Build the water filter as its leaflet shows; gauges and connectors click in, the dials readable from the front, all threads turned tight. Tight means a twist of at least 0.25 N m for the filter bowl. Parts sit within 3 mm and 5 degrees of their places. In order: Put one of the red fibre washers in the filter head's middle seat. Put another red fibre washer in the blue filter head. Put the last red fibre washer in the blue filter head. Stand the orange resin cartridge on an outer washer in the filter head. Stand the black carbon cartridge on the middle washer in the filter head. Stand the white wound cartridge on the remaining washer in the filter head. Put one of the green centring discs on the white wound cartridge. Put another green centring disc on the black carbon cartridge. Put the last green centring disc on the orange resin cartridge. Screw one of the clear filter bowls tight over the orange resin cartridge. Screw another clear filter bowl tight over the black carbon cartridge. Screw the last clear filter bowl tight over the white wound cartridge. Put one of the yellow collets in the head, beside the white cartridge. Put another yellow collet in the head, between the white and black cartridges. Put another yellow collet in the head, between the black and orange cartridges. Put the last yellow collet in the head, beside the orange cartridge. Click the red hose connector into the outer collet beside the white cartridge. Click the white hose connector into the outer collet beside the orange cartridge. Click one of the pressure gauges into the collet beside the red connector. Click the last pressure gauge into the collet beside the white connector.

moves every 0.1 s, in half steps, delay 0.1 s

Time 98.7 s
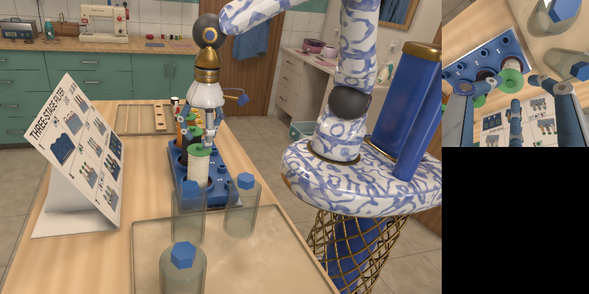C528 R494583420500600500433500426050t500467646i529516647m472516647e567484426

R533498469500444500500
R551498455500424500500
R561498444500414500500
R566498437500406500500
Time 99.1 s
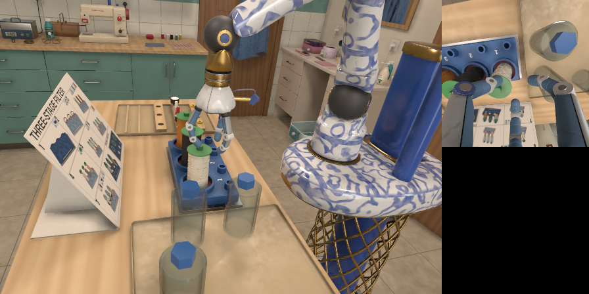C528 R504583411499600500479500402050t500467646i529516647m472516647e573481431

R567496439500406500500
R564498438501410497500
R560502443501424497500
R545516457499446498500
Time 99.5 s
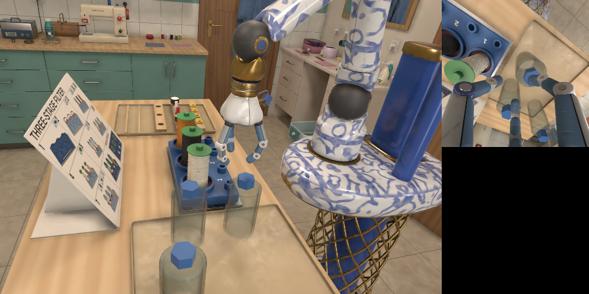C528 R518583398500600501543501410050t500467646i529516647m472516647e579479434

R528524476500468500500
R512518489
R504506495499498498500
hold
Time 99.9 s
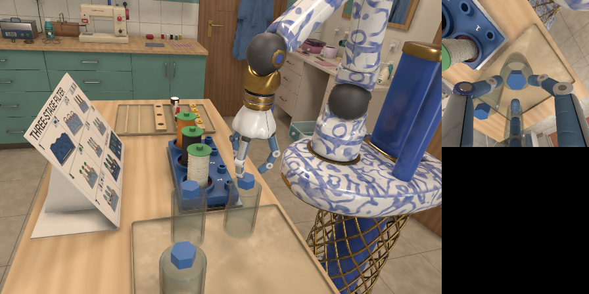C528 R521586394500600500555500417050t500467646i529516647m472516647e579479433

hold
R500516500
R502534499
R502536499
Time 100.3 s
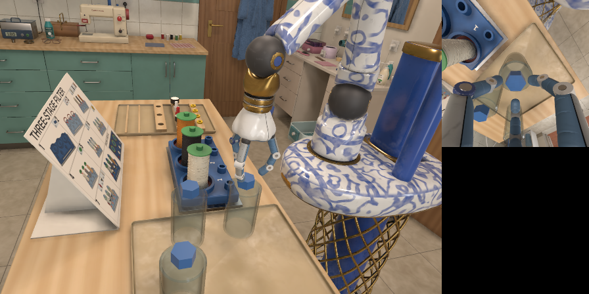C528 R522590394500600500555500417050t500467646i529516647m472516647e578480431

R501528502e497506481
R501516502
hold
hold
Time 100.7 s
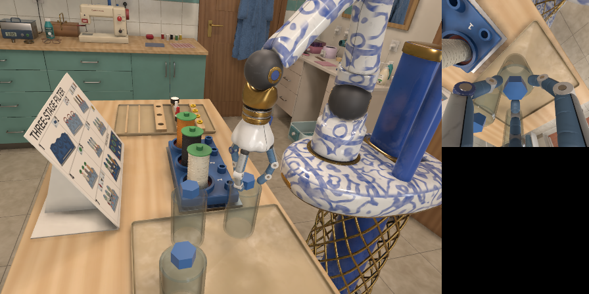C528 R522594394500600500555500416050t500467646i529516647m472516647e577481428

hold
hold
hold
R499498498
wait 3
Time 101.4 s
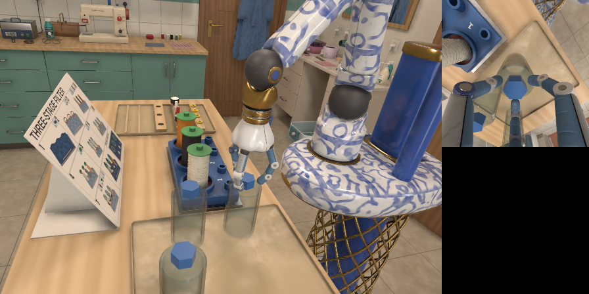C528 R522593394500600500555500416050t500467646i529516647m472516647e577481428

Rt500505500i495497500m505497500
Rt500511500i490494500m510494500
Rt500504500i498499500m502499500
Rt500507498i490494496m510494496
Rt500514494i481489490m519489490
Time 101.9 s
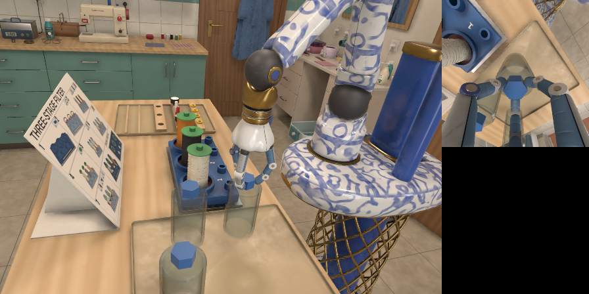C528 R522593394500600500555500416035t500474646i522513646m478513646e577481428

Rt500518492i477487488m523487488
R500490500t500517492m520489489
R501470502
R498442508500496500500
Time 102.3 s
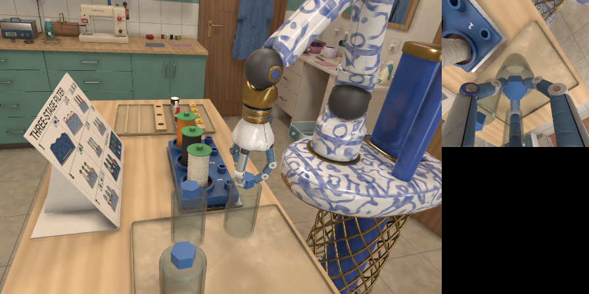C528 R522591394500600500555500416030t500476645i520512645m481511645e578480430

R489416522500494500500t500516493
R479400541500490500500t500517492i478487487m521488488
R469394560500488500500t500520491i475485485m524486486
R461394571500486500500t500522489i473484482m526485483
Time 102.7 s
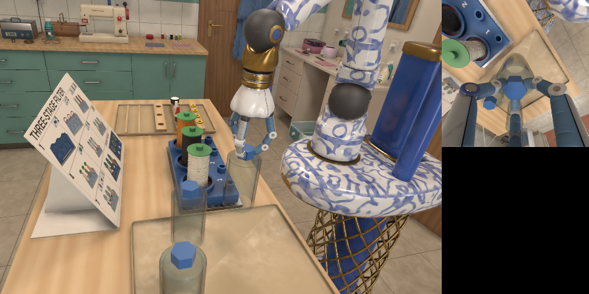C528 R518571402500600499561500420030t500476645i520511645m481511645e583477441

R460396574502484499500t500523488i471483481m528484482
R457404580502482499500
R452422592502480499500
R445448605502480499500
